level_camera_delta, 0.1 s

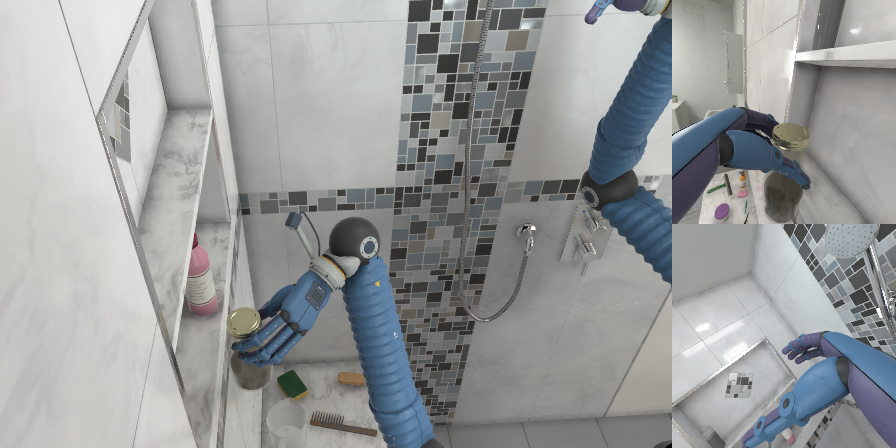R 326 360 908, -86 6 -51, -52 -18 84, 116, tips 15 -27 139, 23 111 142, 6 111 142, -11 112 137. L -152 808 633, -81 58 -12, 0 21 98, 53, tips 15 -10 145, 23 -76 142, 6 -79 143, -11 -77 137. Camera 2263, 0 67 74, 100 1 0

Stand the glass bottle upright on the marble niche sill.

R500500500500500500500 L480501499500500500485t501481501i499515497m500511497r500503500
